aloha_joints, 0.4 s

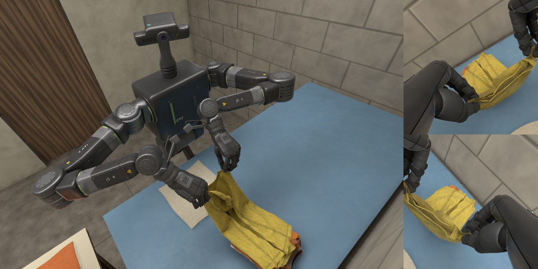R joints 76 73 -63 133 74 -63 42, 393 -198 1070, 5 18 -98, 91 39 12, 0, tips 14 39 126, 20 53 126, 4 52 126, -13 47 122, -27 49 109. L joints 98 12 -87 125 54 -99 110, 365 -63 1068, 11 -14 -98, -99 2 -12, 0, tips 15 -37 125, 19 -52 126, 4 -53 125, -13 -47 122, -28 -49 109. Torso joints 324. Base. Camera 722 -401 1712, -59 42 -69, 65 75 -9
[1.707, 0.207, -1.514, 2.173, 0.946, -1.720, 1.928, 0.00, 0.015, -0.037, 0.125, 0.019, -0.052, 0.126, 0.004, -0.053, 0.125, -0.013, -0.047, 0.122, -0.028, -0.049, 0.109, 1.335, 1.272, -1.108, 2.328, 1.290, -1.097, 0.740, 0.00, 0.014, 0.039, 0.126, 0.020, 0.053, 0.126, 0.004, 0.052, 0.126, -0.013, 0.047, 0.122, -0.027, 0.049, 0.109, 0.324, 0.000, 0.000, 0.000]

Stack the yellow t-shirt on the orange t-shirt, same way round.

[1.706, 0.255, -1.505, 2.094, 0.985, -1.645, 1.825, 0.00, 0.017, -0.056, 0.118, 0.020, -0.039, 0.122, 0.005, -0.048, 0.123, -0.013, -0.047, 0.122, -0.028, -0.049, 0.109, 1.367, 1.166, -1.116, 2.215, 1.314, -1.176, 0.714, 0.00, 0.017, 0.061, 0.117, 0.020, 0.040, 0.121, 0.004, 0.045, 0.123, -0.013, 0.047, 0.122, -0.027, 0.049, 0.109, 0.325, 0.000, 0.000, 0.000]
